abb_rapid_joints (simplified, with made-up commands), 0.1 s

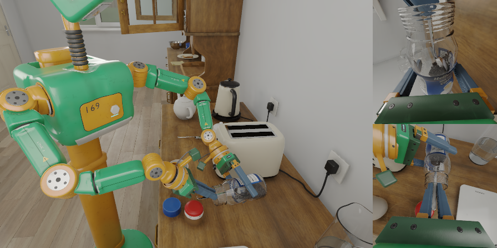R joints 52 7 -69 76 -133 45 6, 458 127 910, 40 63 -66, 84 -55 -1, 10. L joints 68 52 -111 85 -32 -22 -156, 537 208 889, 84 -24 -48, -42 26 -87, 73. Torso joints 835. Camera 692 -283 1419, -56 67 -49, 77 64 1
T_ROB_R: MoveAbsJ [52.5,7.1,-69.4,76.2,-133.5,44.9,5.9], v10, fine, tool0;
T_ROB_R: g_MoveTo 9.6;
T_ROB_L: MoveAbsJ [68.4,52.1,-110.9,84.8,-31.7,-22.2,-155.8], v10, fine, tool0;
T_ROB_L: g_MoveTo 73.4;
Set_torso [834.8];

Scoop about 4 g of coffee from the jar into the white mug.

T_ROB_R: MoveAbsJ [47.1,10.6,-68.8,78.6,-136.4,36.0,4.4], v300, fine, tool0;
T_ROB_R: g_MoveTo 0.2;
T_ROB_L: MoveAbsJ [68.7,52.4,-111.1,85.2,-31.4,-22.3,-156.0], v20, fine, tool0;
T_ROB_L: g_MoveTo 63.7;
